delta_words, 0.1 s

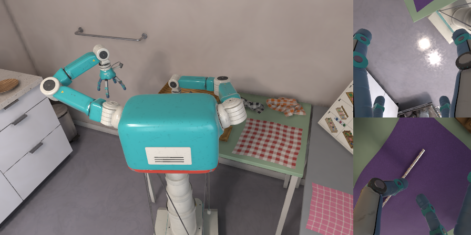R -79 1036 1367, 1 100 1, -53 1 -85, 20, tips 0 -17 123, 96 0 109, 0 17 123, -96 0 109. L -425 766 1249, 0 100 0, 100 0 -9, 126, tips 0 73 123, 73 0 123, 0 -73 123, -73 0 123. Base. Camera 1095, -6 62 78, 100 9 0

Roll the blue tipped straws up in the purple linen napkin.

R right 28 up 6 near 18 cw 9 open 1t500499501i499500500m500500500r500500500 L right 0 B500500500
